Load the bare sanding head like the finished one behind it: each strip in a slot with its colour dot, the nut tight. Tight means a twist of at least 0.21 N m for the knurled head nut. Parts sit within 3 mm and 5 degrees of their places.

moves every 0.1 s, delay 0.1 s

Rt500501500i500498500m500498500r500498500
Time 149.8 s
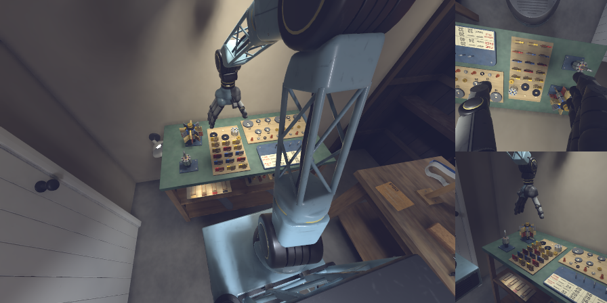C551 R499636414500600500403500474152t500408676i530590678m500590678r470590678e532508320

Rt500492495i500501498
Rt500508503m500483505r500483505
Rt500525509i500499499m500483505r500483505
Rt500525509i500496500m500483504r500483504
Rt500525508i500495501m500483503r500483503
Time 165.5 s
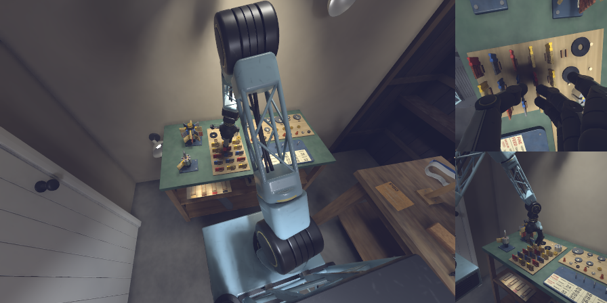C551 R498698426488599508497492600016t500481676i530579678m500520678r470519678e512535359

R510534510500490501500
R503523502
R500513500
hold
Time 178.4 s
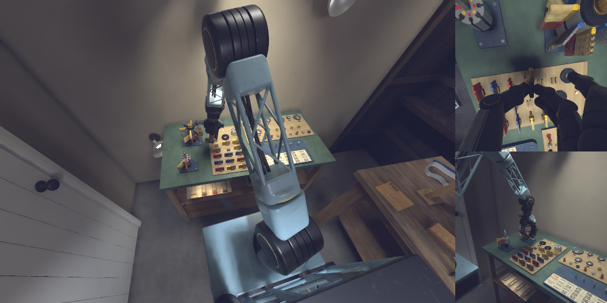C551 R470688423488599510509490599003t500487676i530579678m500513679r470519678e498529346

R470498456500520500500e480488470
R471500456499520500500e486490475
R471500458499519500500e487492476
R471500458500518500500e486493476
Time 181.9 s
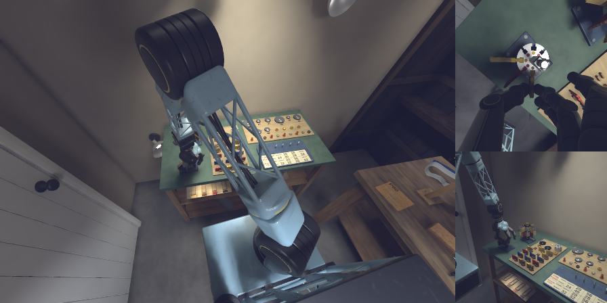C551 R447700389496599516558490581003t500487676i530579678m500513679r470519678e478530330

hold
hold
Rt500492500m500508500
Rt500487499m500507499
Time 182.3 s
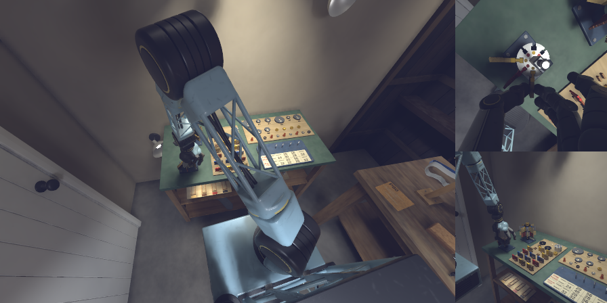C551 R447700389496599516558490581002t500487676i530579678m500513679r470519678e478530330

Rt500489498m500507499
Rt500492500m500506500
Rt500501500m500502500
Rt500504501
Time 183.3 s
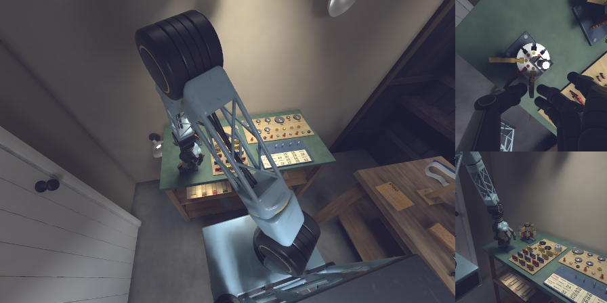C551 R447700389496599516558490581017t500481676i530579678m500521678r470519678e478530330

R502485501
R509480506501495500500
R518481512500490500500
R528488518500484500500
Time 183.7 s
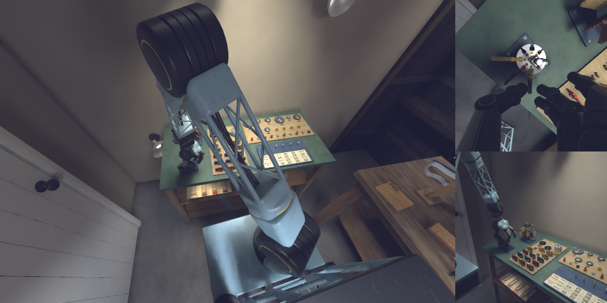C551 R450694391496599516554489583017t500481676i530579678m500521678r470519678e485526329

R535495523499480500500e536495523
R538500525499478500500e534499525
R539503525499478500500e534502527
R539506525499478500500e534504528
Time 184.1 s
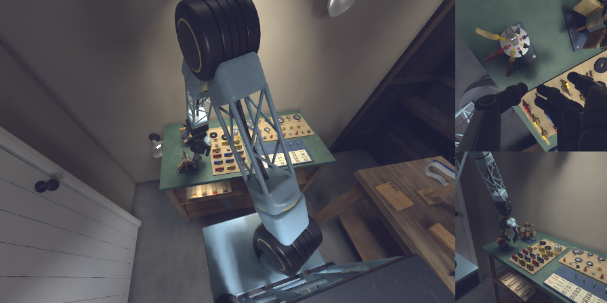C551 R462692399492599514532490594017t500481676i530579678m500521678r470519678e495524336

R539509525500478500500e531508528
R536517524500479500500e525513530
R534526522499480500500e524520535
R527533518499484500500e521524536
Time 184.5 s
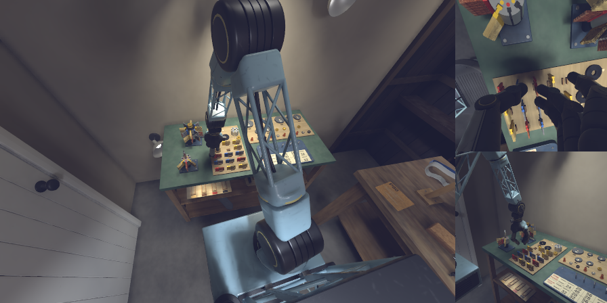C551 R479698410488599509497491600017t500481676i530579678m500521678r470519678e510530353

R516535511500491500500e514525532
R506528503501496500500e505519523
R501517501e501511513
R501507500e500505505
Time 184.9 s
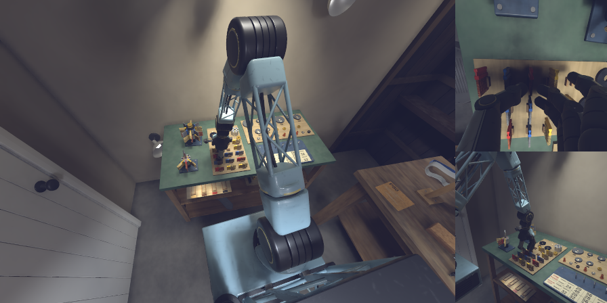C551 R485711413487599507485491598017t500481676i530579678m500521678r470519678e514538363

Re500502501
hold
hold
R500500500
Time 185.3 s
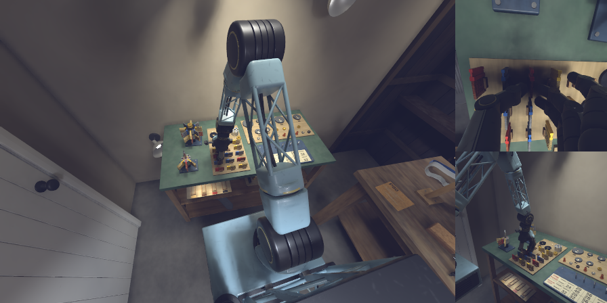C551 R485712414487599507485491598017t500481676i530579678m500521678r470519678e514539363

Rt500506500m500491500
hold
Rm500491499
Rm500493498
Rm500495499
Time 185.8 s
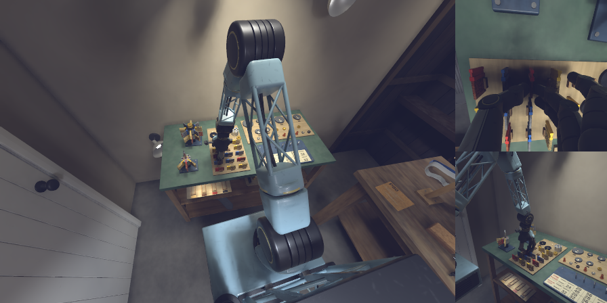C551 R485712414487599507485491598003t500486676i530579678m500512677r470519678e514539363

Rt500502500m500493498
Rt500503500m500490497
Rt500505500m500489497
Rt500506499m500489496
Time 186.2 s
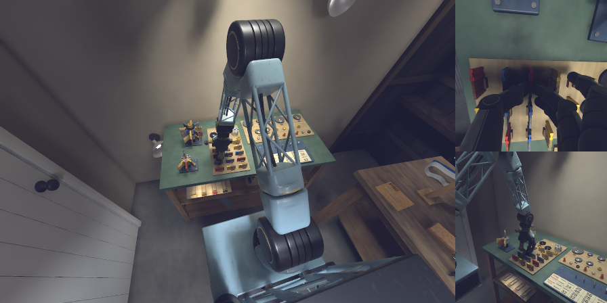C551 R485712414487599507485491598001t500486677i530579678m500510677r470519678e514539363

Rt500508498m500489496
Rt500508496m500488494
hold
R500500500
R500496500
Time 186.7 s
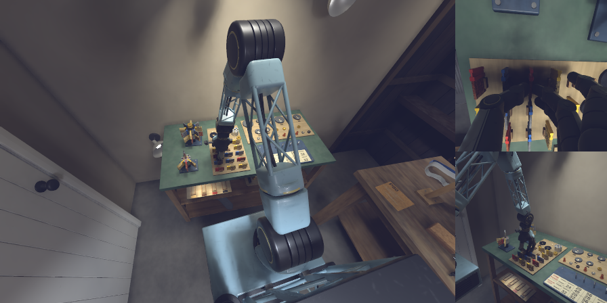C551 R485712414487599507485491598000t500487676i530579678m500510678r470519678e514539363

R499488500
R497472499
R491459497
R478453491
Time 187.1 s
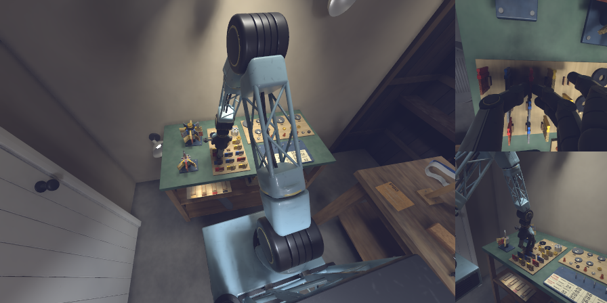C551 R483701413487599508485490598000t500487676i530579678m500509677r470519678e514532355

R462456485
R450469480
R445484478500499500500
R446495479
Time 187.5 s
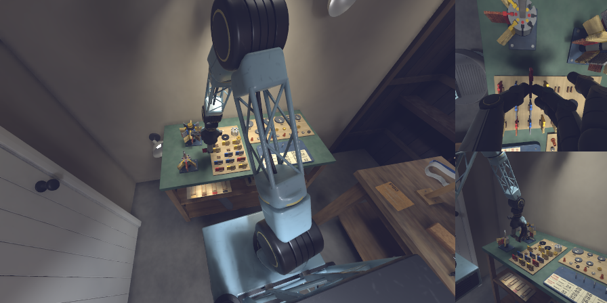C551 R468688407487599508485490598000t500487676i530579678m500509677r470519678e507525344

R453499482
R468502487
R484503493
R495503498
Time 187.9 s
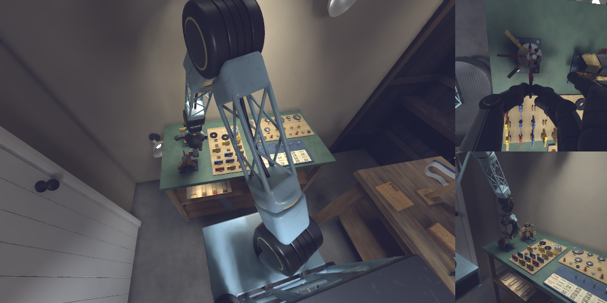C551 R451688400487599508484490598000t500487676i530579678m500509677r470519678e496525338

R499502500
hold
hold
hold
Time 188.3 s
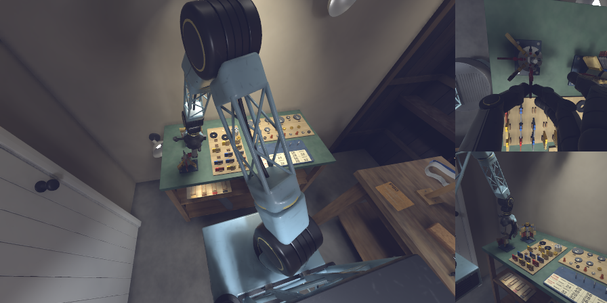C551 R450689400487599508484490598000t500487676i530579678m500509677r470519678e495526338

R500501501497500499500
R500503502495500499500
R500505503496500499500
R500504501498500500500
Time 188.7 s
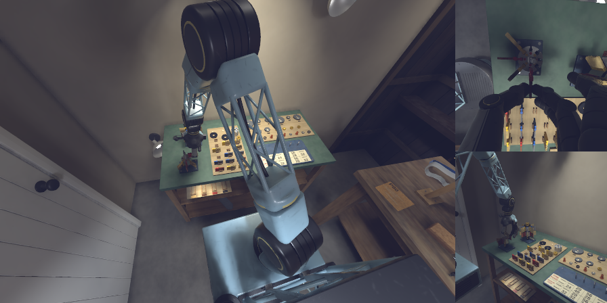C551 R450690401488599503484495599000t500487676i530579678m500509677r470519678e494528341

R499503500
R500504500
hold
hold
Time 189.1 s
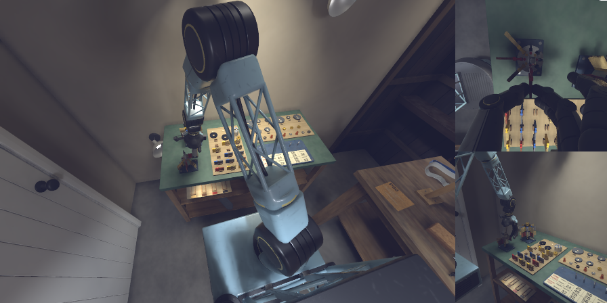C551 R450691401488599502484496599000t500487676i530579678m500509677r470519678e494528342

R500500500
hold
hold
hold
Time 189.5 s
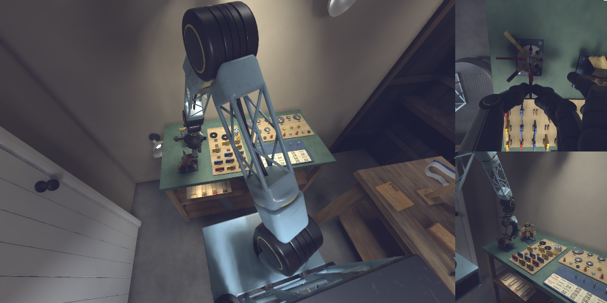C551 R450691401487599502484496599000t500487676i530579678m500509677r470519678e494529342

R500504499501500500500
R500508499502501500500
R500512499
R500514499
R500514500
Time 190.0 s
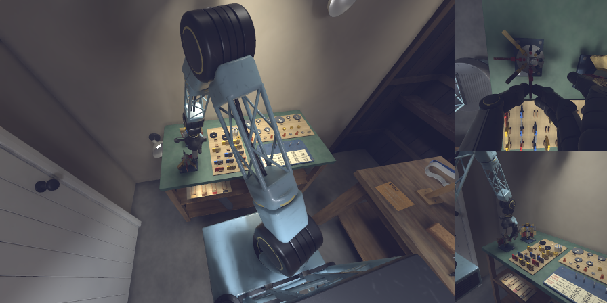C551 R450694401488599504485494599000t500487676i530579678m500509677r470519678e493530343

R500513500
R500509500
R501505500
R501502500
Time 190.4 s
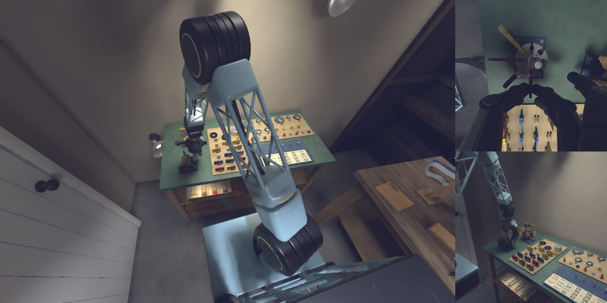C551 R450700400488599504485494599000t500487676i530579678m500509677r470519678e491533346

hold
hold
hold
Rt500490500m500507499
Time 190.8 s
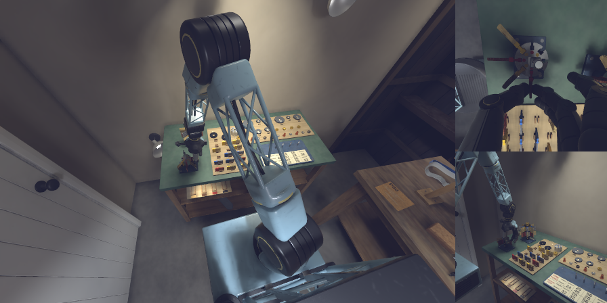C551 R450700400487599504485494599000t500487676i530579678m500509677r470519678e491533346

Rt500488499
Rt500489498
Rt500494499m500509500
Rt500502500m500506501
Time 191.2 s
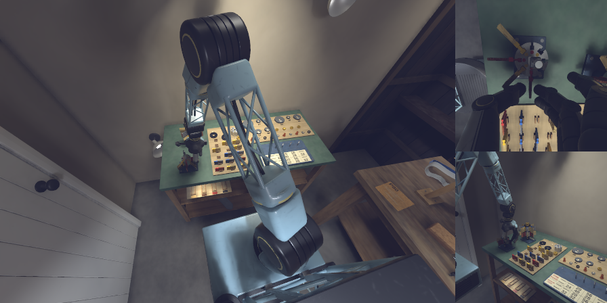C551 R450700400487599504485494599017t500476675i530579678m500517676r470519678e491533346

Rt500504501
Rt500505501
Rm500500501
hold
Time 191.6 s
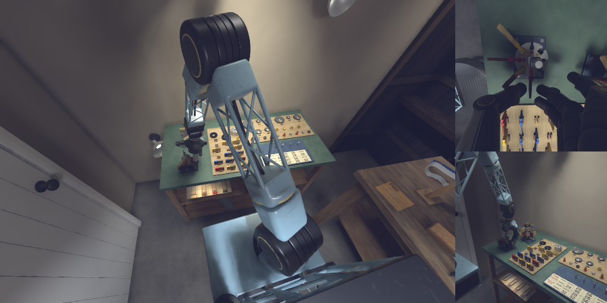C551 R450700400488599504485494599017t500480676i530579678m500521678r470519678e491533346

hold
hold
R500493500
R501487501
R506481504
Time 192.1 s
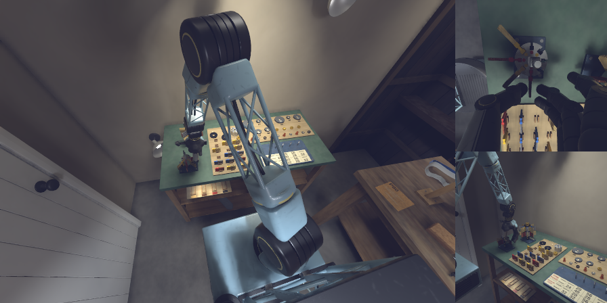C551 R450698401487599504485494599016t500481676i530579678m500521678r470519678e492532345

R513481510
R526488522
R538496532
R545500539501500500500
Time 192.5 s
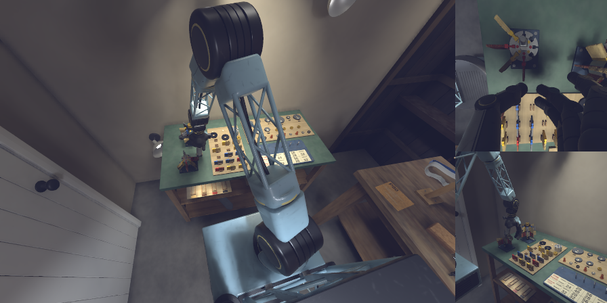C551 R460693409488599504485494599016t500481676i530579678m500521678r470519678e500529347

R548500541e526505520
R549500540e527507520
R549501541501499500500e529509521
R549506541e529513524
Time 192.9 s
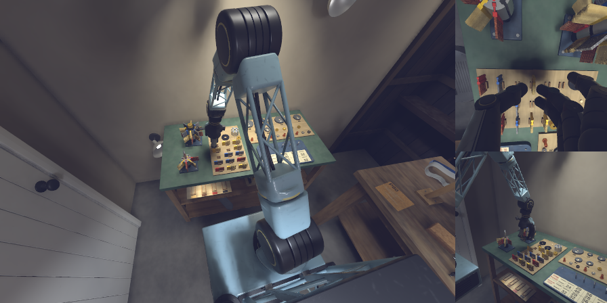C551 R480693426487599505485493599016t500481676i530579678m500521678r470519678e512532355

R547512540501500501500e527517526
R540524534e522523529
R531533527501500500500e517526529
R518535516
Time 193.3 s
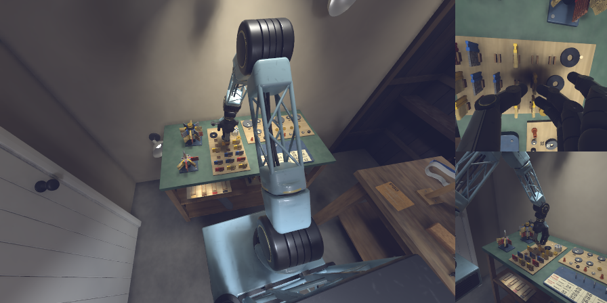C551 R496700439486599505484492598016t500481676i530579678m500521678r470519678e519538364

R508531506
R502521501
R500511499
R499504500
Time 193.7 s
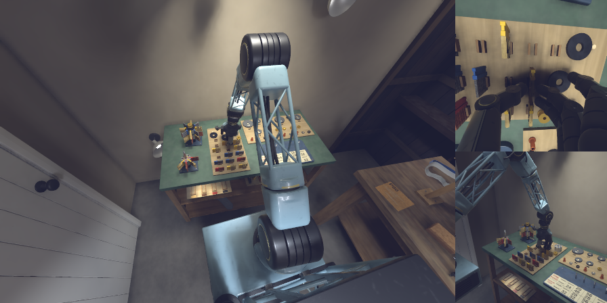C551 R499711442487599506484492598016t500481676i530579678m500521678r470519678e523548373

hold
hold
hold
Rt500506500m500491499
hold
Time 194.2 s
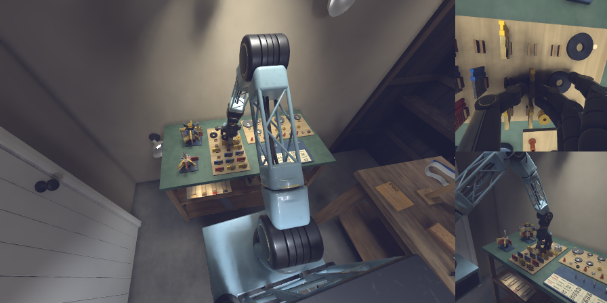C551 R499712442487599506484492598014t500482676i530579678m500519678r470519678e522548373

Rm500491499
Rt500503500m500493499
Rt500505500m500491499
Rt500507499m500490498
